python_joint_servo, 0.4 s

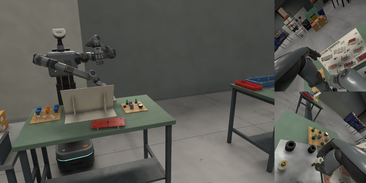R joints 95 -5 -99 68 64 -37 57, 478 339 122, 0 2 -100, 58 82 1, 16, tips 17 30 123, 25 62 124, 6 63 124, -14 42 56. L joints 18 91 15 133 86 -88 48, 476 299 426, 0 0 -100, -100 0 0, 96, tips 17 13 122, 29 -106 123, 6 -107 125, -18 -107 121. Torso joints 705. Base. Camera 2308 21 692, -90 32 -29, 34 94 -4
right.servo_j([1.654, -0.081, -1.726, 1.195, 1.119, -0.644, 1.002])
right.gripper.move(0.016)
right.move_thumb(0.017, 0.030, 0.123)
right.move_index(0.025, 0.062, 0.124)
right.move_middle(0.006, 0.063, 0.124)
right.move_ring(-0.014, 0.042, 0.056)
left.servo_j([0.309, 1.595, 0.270, 2.320, 1.503, -1.528, 0.839])
left.gripper.move(0.096)
left.move_thumb(0.017, 0.013, 0.122)
left.move_index(0.029, -0.106, 0.123)
left.move_middle(0.006, -0.107, 0.125)
left.move_ring(-0.018, -0.107, 0.121)
torso.move(0.705)
base.move(0.000, 0.000, 0.000)

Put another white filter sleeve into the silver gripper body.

right.servo_j([1.588, -0.090, -1.691, 1.175, 1.063, -0.672, 0.973])
right.gripper.move(0.001)
right.move_thumb(0.017, 0.037, 0.121)
right.move_index(0.025, 0.060, 0.124)
right.move_middle(0.006, 0.058, 0.123)
right.move_ring(-0.013, 0.042, 0.057)
left.servo_j([0.310, 1.595, 0.270, 2.319, 1.504, -1.528, 0.839])
